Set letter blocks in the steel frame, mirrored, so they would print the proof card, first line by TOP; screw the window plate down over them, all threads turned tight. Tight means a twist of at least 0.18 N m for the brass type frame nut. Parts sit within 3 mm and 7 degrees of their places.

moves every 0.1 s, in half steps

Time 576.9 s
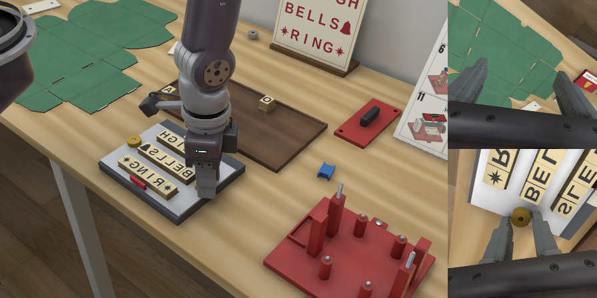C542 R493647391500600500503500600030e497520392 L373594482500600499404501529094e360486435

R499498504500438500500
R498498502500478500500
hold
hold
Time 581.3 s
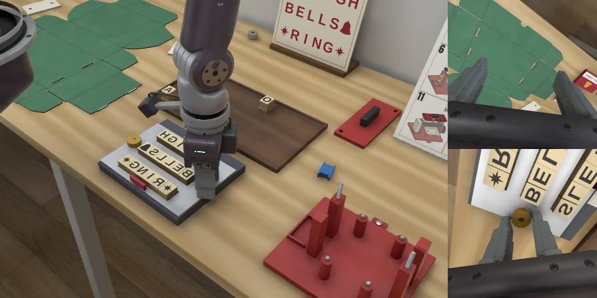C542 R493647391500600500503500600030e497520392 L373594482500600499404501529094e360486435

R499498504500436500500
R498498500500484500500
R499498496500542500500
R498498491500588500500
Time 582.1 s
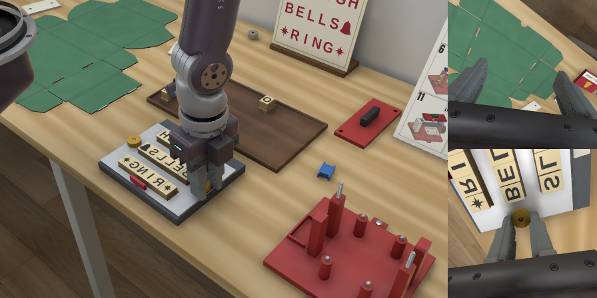C542 R492647389500600500579500561024e497520391 L373594482500600499404501529094e360486435

R491498494498608500500
R491498496498600500500
R493498496500564500500
R497498497500516500510
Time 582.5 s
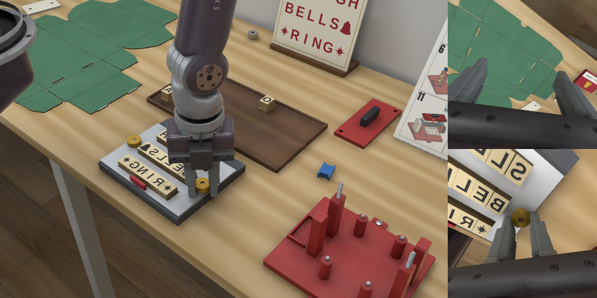C542 R491647388500600500600500507024e497520391 L373594482500600499404501529094e360486435

R502498498500458500507
R506498501500412500500
R505498503500392500500
R505498503500390500500
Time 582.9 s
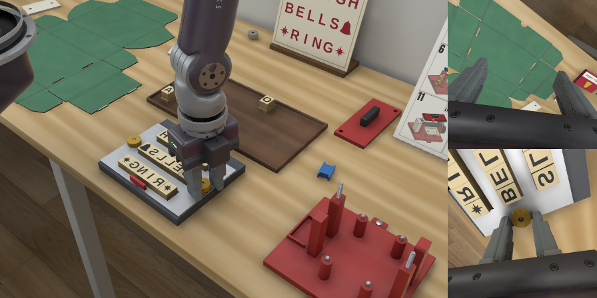C542 R492647389500600500575500566031e497520391 L373594482500600499404501529094e360486435

R505498505502392500500
R503498507502392500500
R501498506500392500500e504500511 Le500502500
R499498506500400500500
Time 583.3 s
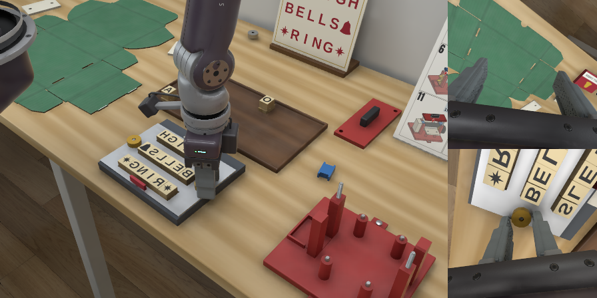C542 R493647391500600500503500600031e497520392 L373594482500600499404501529094e360486435

R499500504500438500500
R498500502500478500500
R498498500
hold
R498498498500500500486
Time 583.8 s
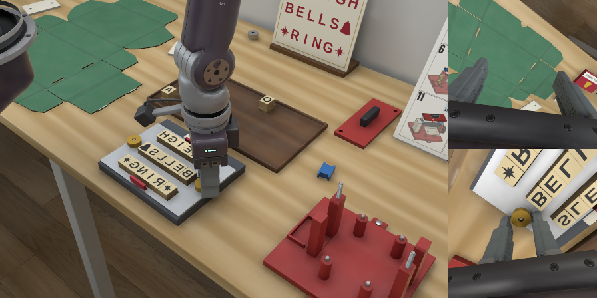C542 R493647391500600500485500599031e497520393 L373594482500600499404501529094e360486435

hold
R498496500500506500500
R497496495500544500500
R498496491500586500500
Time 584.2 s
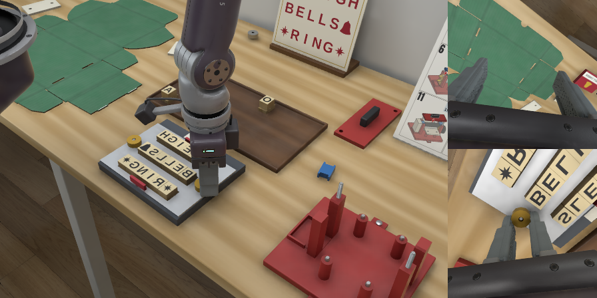C542 R493647391500600500498500600023e497520393 L373594482500600499404501529094e360486435

R496496491500604500500
R494496490500606498504
R492496492498606500500
R492496492498606500500
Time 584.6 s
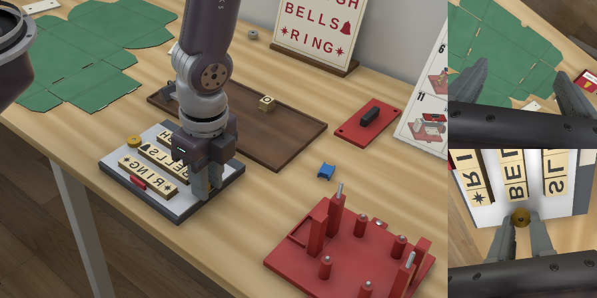C542 R492647389500600500570500571024e498520391 L373594482500600499404501529094e360486435

R489496494500606500500
R489496495500598500500
R493496496500562500500
R496496499500514500510
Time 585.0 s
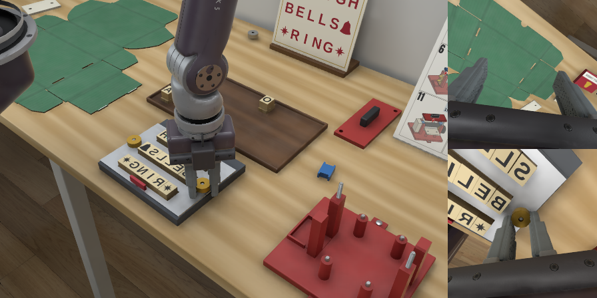C542 R491647388500600500599500512023e497520391 L373594482500600499404501529094e360486435

R500496500500458500507
R504496501500414500500
R507498504500396500500
R507498506500394500500
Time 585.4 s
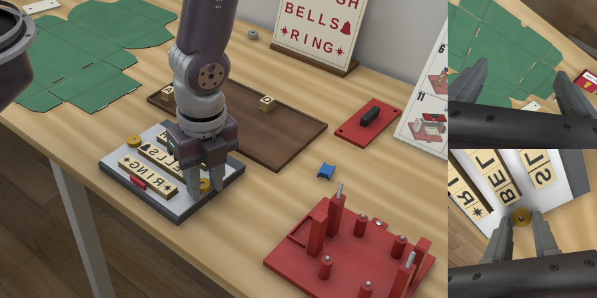C542 R492647389500600500580500560030e497520391 L373594482500600499404501529094e360486435

R505498505500394500500
R503498505500394500500
R501498506502394500500
R498498508502402500486
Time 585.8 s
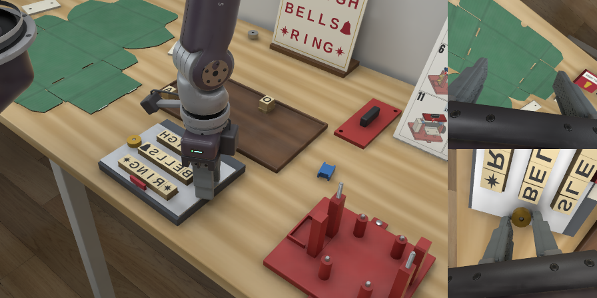C542 R493646390500600500512500599030e497520392 L373594482500600499404501529094e360486435

R499498504500438500500
R500498500500486500500
R499498496500542500500
R498498491498586500500
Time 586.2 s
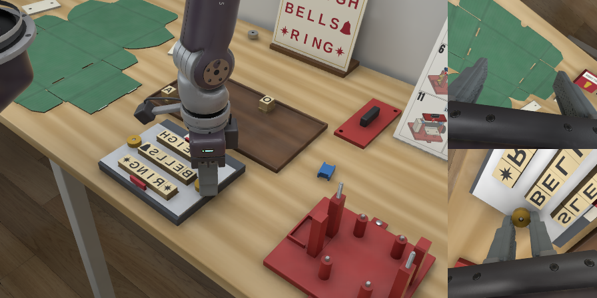C542 R493646391500600500498500600023e497520392 L373594482500600499404501529094e360486435

R496498489498604500500
R496498491500608500504
R494498490498608500500
R492498492498606500500
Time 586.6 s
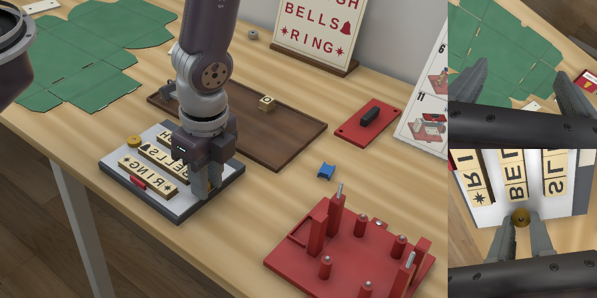C542 R492647389500600500571500571024e497520391 L373594482500600499404501529094e360486435

R491498494498606500500
R491498494500598500500
R493498496500562500500
R497498497498516500510
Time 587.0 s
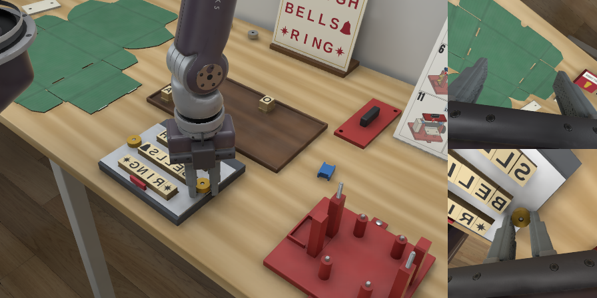C542 R491647389500600501599500512024e497520391 L373594482500600499404501529094e360486435

R500498498500458500507
R504498501500414500500
R506498501500396500500
R505498503500394500500
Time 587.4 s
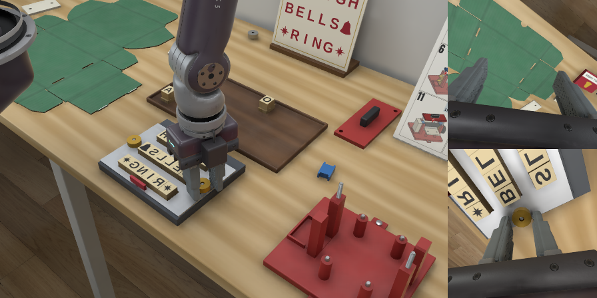C542 R492646389500600500580500560031e497520391 L373594482500600499404501529094e360486435

R505498505500394500500
R503498507500394500500
R500498508502394500500
R500498508502402500486
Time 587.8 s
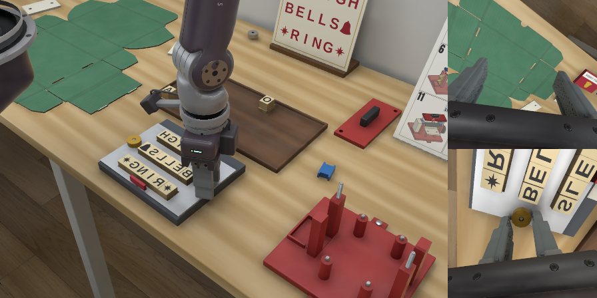C542 R493646391500600500512500599031e497520392 L373594482500600499404501529094e360486435

R499498504500438500500
R498498500500484500500
R499498496500542500500
R498498491500586500500
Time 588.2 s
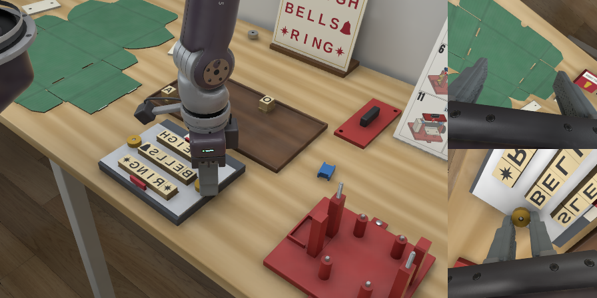C542 R493646391500600500498500600023e496520392 L373594482500600499404501529094e360486435

R496498491498604500504
R494498490498608500500e508502500 Le500502500
R492498490498606500500
R492498492498606500500
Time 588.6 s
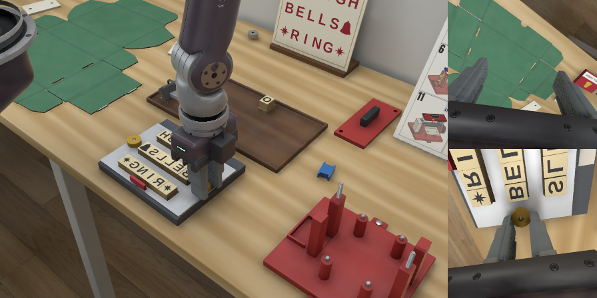C542 R492647389500600500570500571023e498520391 L373594482500600499404501529094e360487435

R489498494500606500500
R491498496500598500500
R493498496500562500500
R497498497500514500510
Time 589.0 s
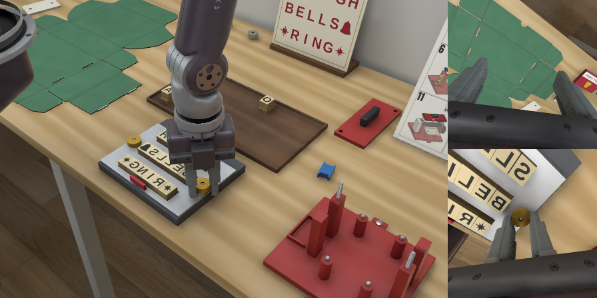C542 R491647388500600501599500512023e497520391 L373594482500600499404501529094e360487435

R500498498500458500507
R504498501500414500500
R507498504500396500500
R507498506500394500500
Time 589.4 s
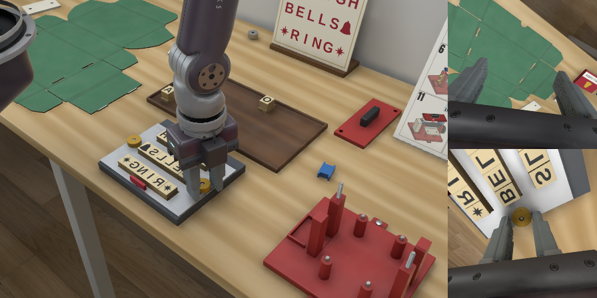C542 R492646389500600500580500560030e497520391 L373594482500600499404501529094e360486435

R503498505500394500500
R503498507500394500500
R503498507500396500500
R501498506500402500500
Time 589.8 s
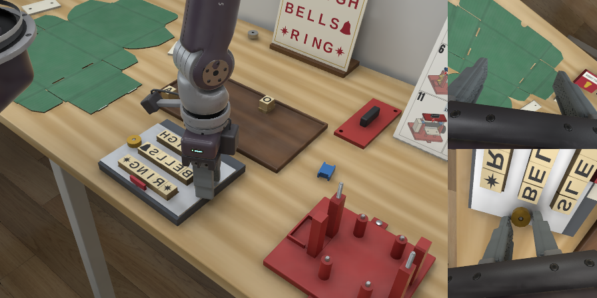C542 R493646391500600500512500599030e497520392 L373594482500600499404501529094e360487435

R497498503500438500500
hold
hold
hold
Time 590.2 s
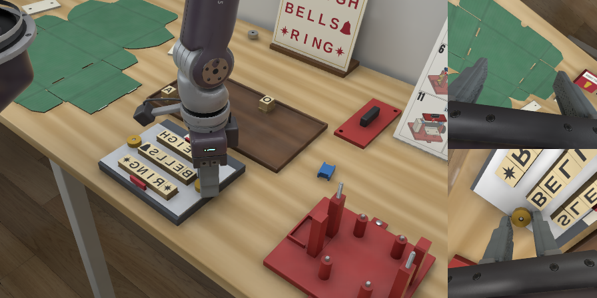C542 R493646391500600500485500599030e497520393 L373594482500600499404501529094e360487435

R498498500502498500486
R498500500502504500500
R499500496500544500500
R498500491500584500500
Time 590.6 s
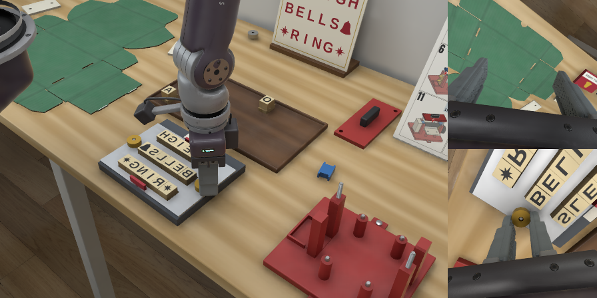C542 R493646391500600500498500600024e497520392 L373594482500600499404501529094e360487435

R496500491500600500500
R494498490498602500500
R494498490498604500504
R492498492498604500500
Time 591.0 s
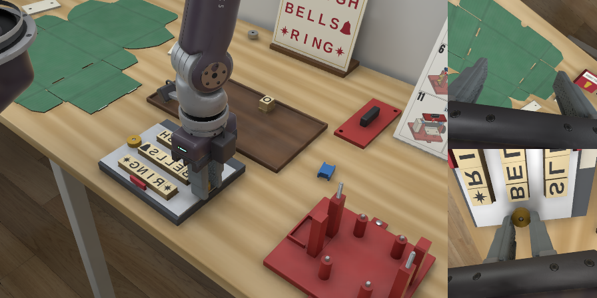C542 R492646389500600501568499573024e497520391 L373594482500600499404501529094e360487435

R491498494498602500500
R489498494500594502500
R493498496500558502500
R495498497500514500510
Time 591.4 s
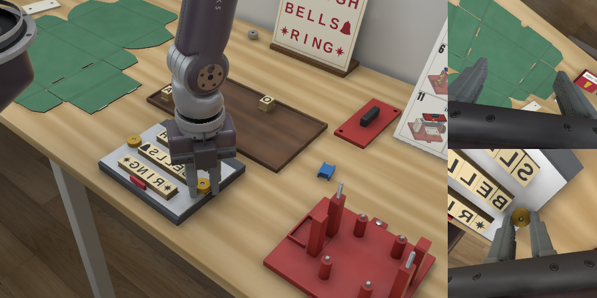C542 R491647389500600501598500518024e497520391 L373594482500600499404501529094e360487435

R500498498500460500506
R506498501500418500500
R505500503500400500500
R505500505500396500500
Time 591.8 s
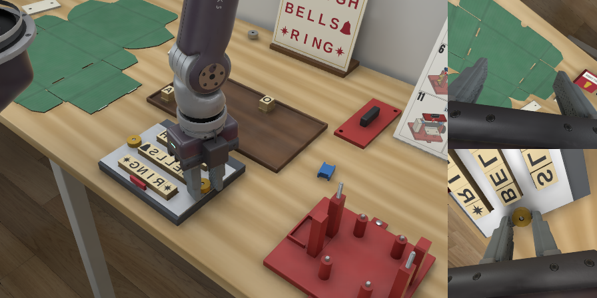C542 R492647389500600501578500563030e497520391 L373594482500600499404501529094e360487435

R505498505500398500500
R503496507500398500500
R501498506502398500500
R499498506502406500486
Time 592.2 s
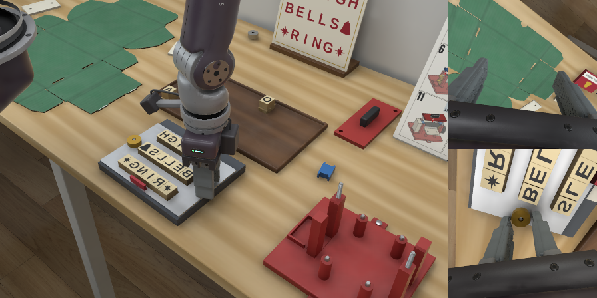C542 R493647391500600500511500599030e497520392 L373594482500600499404501529094e360487435

R499498504500440500500
R498498500500486500500
R499498496500540500500
R498498491500584500500
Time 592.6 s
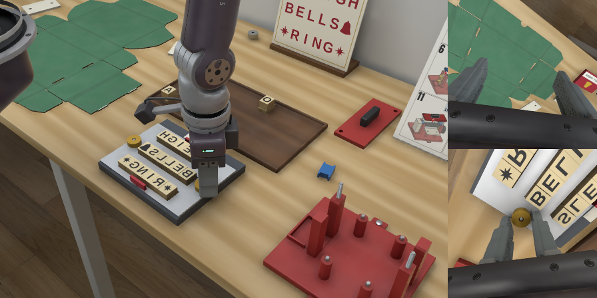C542 R493646391500600500498500600030e496520392 L373594482500600499404501529094e360487435

R496498491500600500500
R494498490498602500500
R494498490498602500500
R492498492498602500500
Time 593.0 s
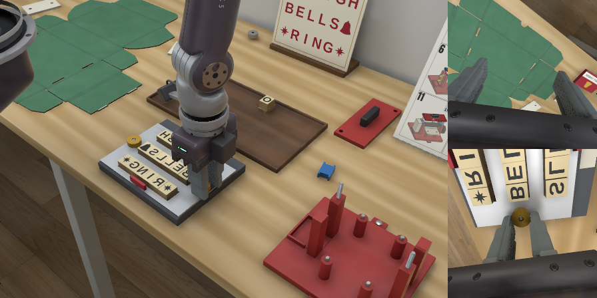C542 R492646389500600501568500573024e497520391 L373594482500600499404501529094e360487435

R491498494498602500500
R491498494500594500500
R493498496500560500500
R497498497500514500510
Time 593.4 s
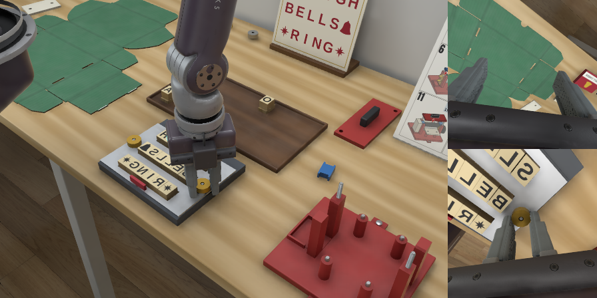C542 R491647389500600501598500518024e497520391 L373594482500600499404501529094e360486435

R500498500500460500506
R504498501500416500500
R505498503500398500500
R505498505500398500500
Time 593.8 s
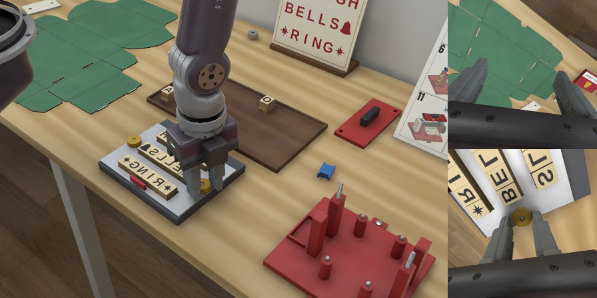C542 R492647389500600500577500563030e497520391 L373594482500600499404501529094e360487435

R505498505500398500500
R503498507502398500500
R501500506502398500500
R499500506500406500486
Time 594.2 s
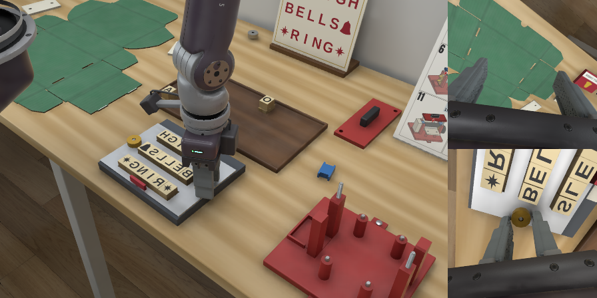C542 R493647391500600501511499599030e496520391 L373594482500600499404501529094e360487435

R499498504500440500500
R498496500500486500500
R499496496500540500500
R498496491500584500500
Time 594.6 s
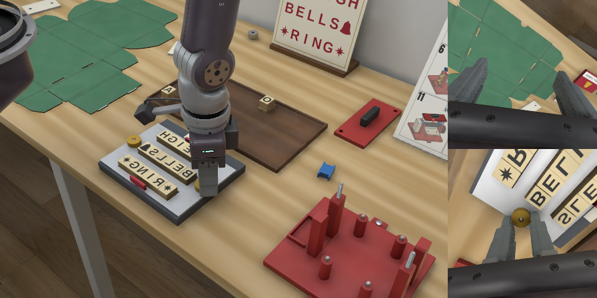C542 R493647391500600500497500600025e496520392 L373594482500600499404501529094e360487435

R496496491500602500500
R496496491498602500500
R494496490498602500500
R492496492498604500500
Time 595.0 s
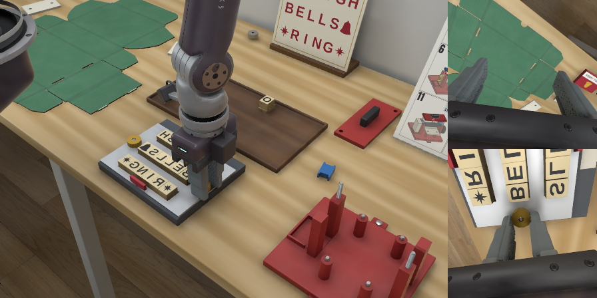C542 R492647389500600501568500574025e497520391 L373594482500600499404501529094e360487435

R491496494498602500500
R491496494500594500500
R493496496500560500500
R495496497500516500510
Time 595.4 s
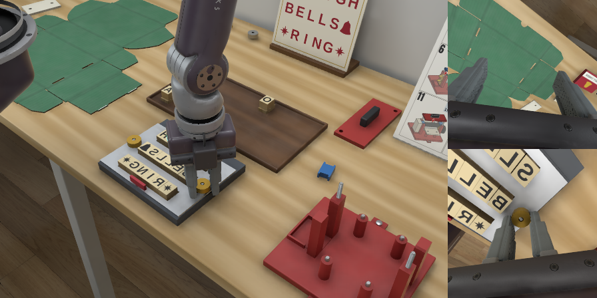C542 R491647389500600501598500518025e497520391 L373594482500600499404501529094e360486435

R500496498500460500505
R504496501500416500500
R507498504500398500500
R505500505500396500500
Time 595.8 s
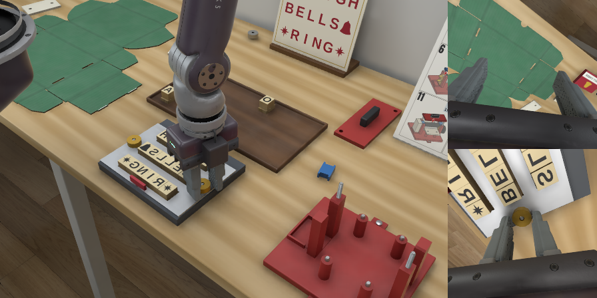C542 R492646389500600500578500563030e497520391 L373594482500600499404501529094e360486435

R503498507500398500500
R503498507502398500500
R503498507502398500500
R501498506500406500500
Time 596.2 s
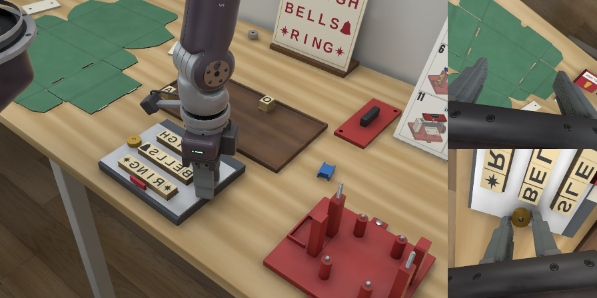C542 R493647391500600501510499599030e496520391 L373594482500600499404501529094e360487435

R499498504500442500500
R498498500500480500500
hold
hold
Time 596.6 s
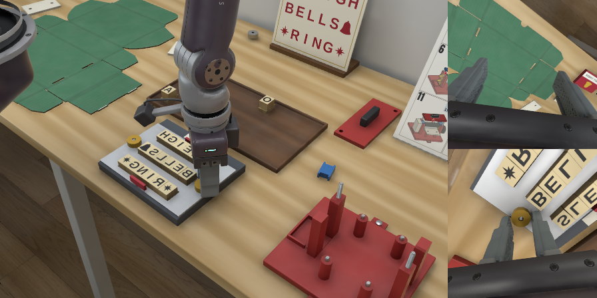C542 R493647391500600500484500599030e496520392 L373594482500600499404501529094e360487435

R498498498500500500486
R498498498500508498500
R499498496500546498500
R498500491500586500500
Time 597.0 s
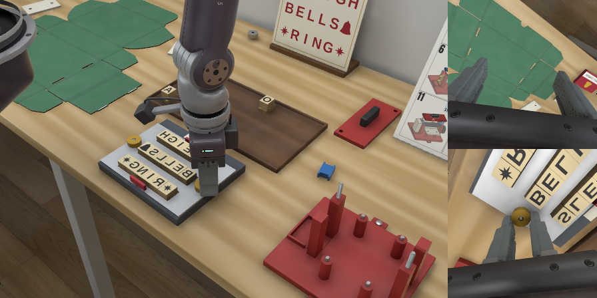C542 R493647391500600500499500600024e496520392 L373594482500600499404501529094e360487435

R496500489500604500500
R496500489500608500500
R494498490498608500500
R492498492498606500500
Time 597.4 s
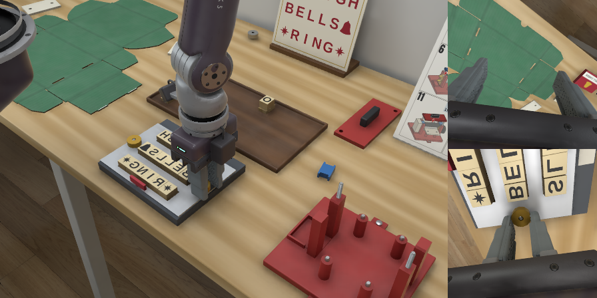C542 R492647389500600500571499570024e496520390 L373594482500600499404501529094e360487435

R491498494500606500500
R491500494500600500500
R493498496500562500500
R496498499500514500510
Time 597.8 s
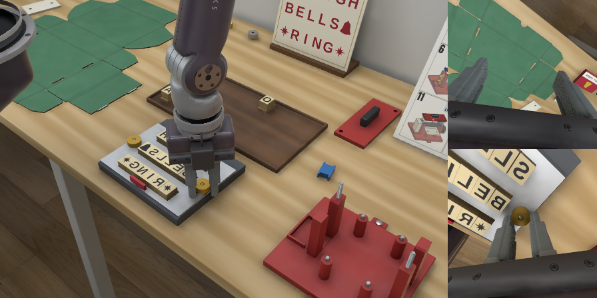C542 R491647388501600500599499511023e496520390 L373594482500600499404501529094e360487435

R502498500500458500507
R506498501500414500500
R506498501500396500500
R505498503500392500500
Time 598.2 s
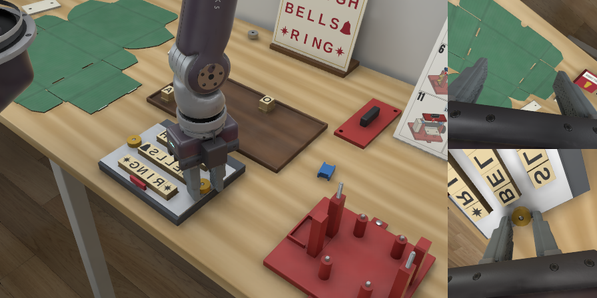C542 R492647389500600500581500559030e496520390 L373594482500600499404501529094e360487435

R505498505500394500500
R503500507500394500500
R500500508500394500500
R498498508500400500486
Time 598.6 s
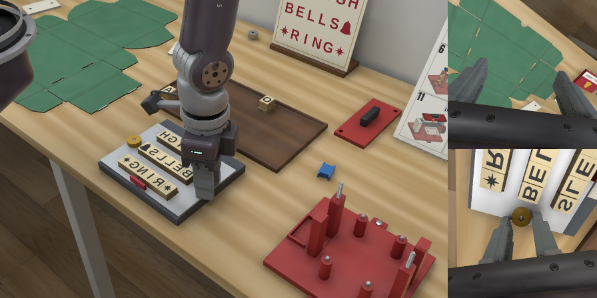C542 R493647390501600500512500599030e496520391 L373594482500600499404501529094e360487435

R499496504500438500500
R498498500500484500500
R499498494500542500500
R498498491500588500500
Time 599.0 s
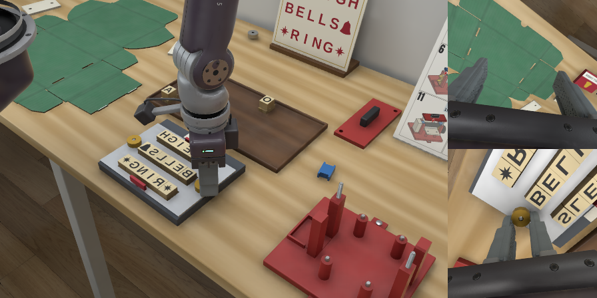C542 R493647391500600500498500600023e496520392 L373594482500600499404501529094e360486435

R496498489500606500500
R494498489500608500504
R494498490500608500500
R492498492498608500500
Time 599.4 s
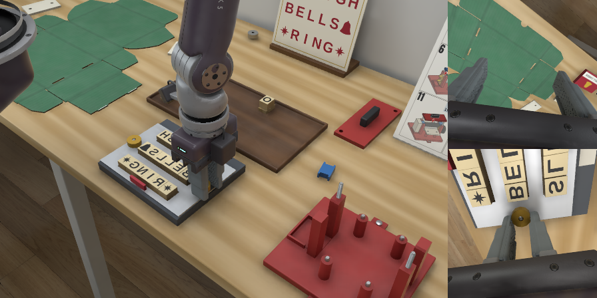C542 R493647389500600501570499571024e496520390 L373594482500600499404501529094e360487435

R489498494498608500500
R486498497500602500490
R489498504502564500500
R496498507500518500506
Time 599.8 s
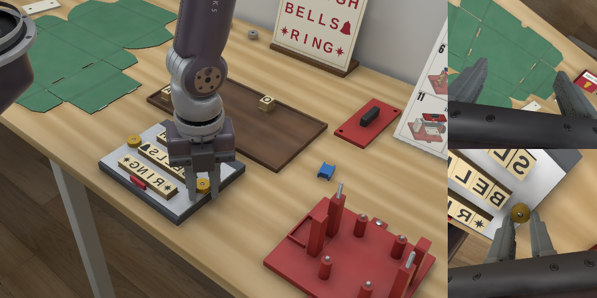C542 R491647387501600500599499511024e496520390 L373594482500600499404500529094e360487435

R500498510500460500500
R502498511502414502500
R501498506502394502500
R499500504502392500500
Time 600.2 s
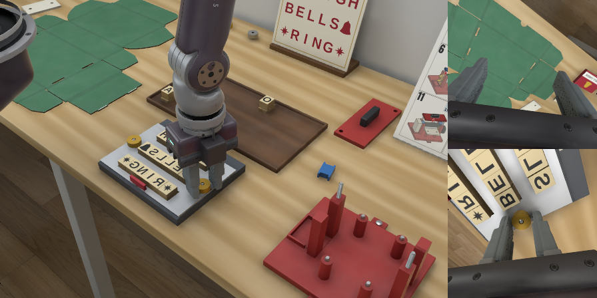C542 R491647390500600500580500560030e495520391 L373594482500600499404501529094e360487435

R495500503502394500500
R493498505500402500500
R495498503500438500500
hold
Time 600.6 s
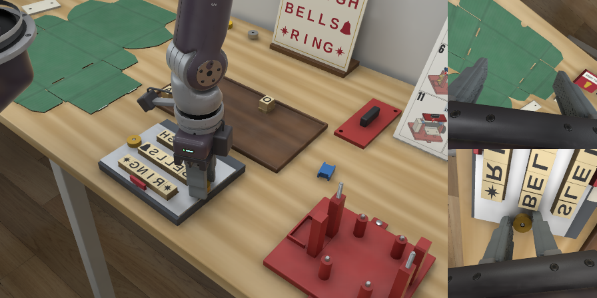C542 R491647391500600500526500597030e494520392 L373594482500600499404501529094e360487435

hold
R498498498
hold
hold
